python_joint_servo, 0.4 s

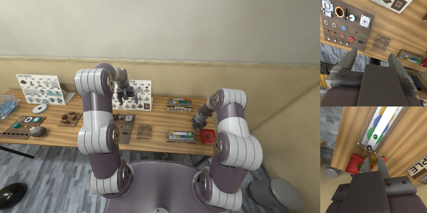R joints 6 30 37 89 -1 22 -138, 444 -229 120, 2 -1 -100, 73 68 1, 25. L joints 10 31 6 87 0 56 0, 503 268 306, 0 0 -100, 18 -98 0, 94. Torso joints 790. Base. Camera 20 7 861, 64 6 -77, 9 -100 0
right.servo_j([0.101, 0.529, 0.647, 1.557, -0.015, 0.387, -2.412])
right.gripper.move(0.025)
left.servo_j([0.177, 0.542, 0.105, 1.524, 0.000, 0.972, 0.000])
left.gripper.move(0.094)
torso.move(0.790)
base.move(0.000, 0.000, 0.000)

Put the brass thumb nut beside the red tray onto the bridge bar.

right.servo_j([0.074, 0.532, 0.701, 1.600, 0.005, 0.300, -2.583])
right.gripper.move(0.000)
left.servo_j([0.177, 0.542, 0.105, 1.524, 0.001, 0.971, 0.000])
